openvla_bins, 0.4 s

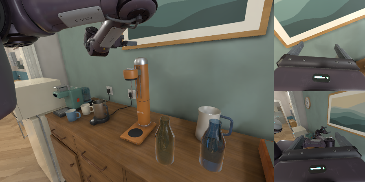R -50 -342 38, -26 -19 95, 95 -20 23, 110. L -50 -287 689, 71 -21 67, 66 54 -53, 110. Camera 452, -7 -96 -28

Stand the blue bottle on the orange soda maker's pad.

129 129 126 128 128 128 255 167 153 91 107 132 170 195
